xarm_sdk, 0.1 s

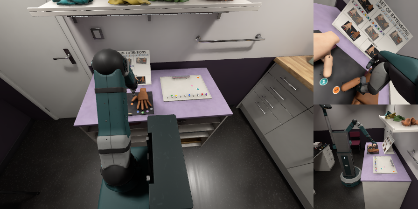R 71 -582 88, 0 0 -100, -1 -100 0, 18, tips 17 24 106, 17 71 108, 6 43 74. Base. Head -94 52. Camera -64 97 781, -4 -62 -78, -100 7 0
arm.set_servo_cartesian([70.9, -582.2, 87.8, -179.7, 0.0, -0.5])
arm.set_gripper_position(160)
arm.move_thumb(17.2, 23.9, 106.4)
arm.move_index(17.0, 70.8, 107.8)
arm.move_middle(6.3, 43.3, 74.0)
base.move(0.0, 0.0, 0.0)
head.move(-93.8, 51.7)

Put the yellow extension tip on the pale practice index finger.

arm.set_servo_cartesian([70.5, -582.2, 87.9, -179.7, 0.0, -0.5])
arm.set_gripper_position(163)
arm.move_thumb(17.2, 23.7, 106.4)
arm.move_index(17.0, 70.8, 107.7)
arm.move_middle(6.3, 43.4, 73.8)
base.move(-63.1, 0.0, 0.0)
